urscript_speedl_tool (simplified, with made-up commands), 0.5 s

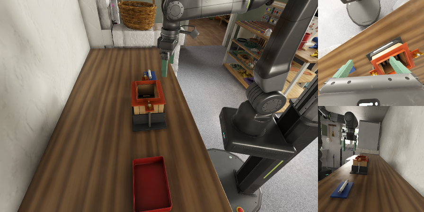R 48 316 600, 0 100 0, -29 0 -96, 110. Base. Camera 502, 2 67 75, 100 -3 0

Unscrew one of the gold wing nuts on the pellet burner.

speedl(in_tool([-0.151, 0.007, 0.021, 0.01, 0.00, 1.67]), a=5)
rq_move(176)
set_base([0.000, -0.001, 0.000])
